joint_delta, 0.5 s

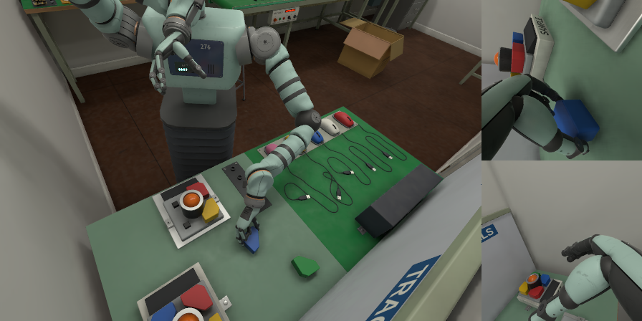R joints 140 45 -90 131 109 -111 -134, 380 3 460, 68 51 -53, 60 -80 0, 81, tips 13 -10 103, 18 89 104, 3 90 105. L joints 44 43 -55 88 40 -56 22, 569 191 24, 35 34 -87, -70 71 0, 40, tips 12 -2 105, 13 -73 105, 6 -37 62. Torso joints 358. Base. Camera 824 80 742, -62 11 -78, 5 99 9

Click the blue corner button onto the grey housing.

L502504502507507494501484t501485500i501514500m500500494 B500500500
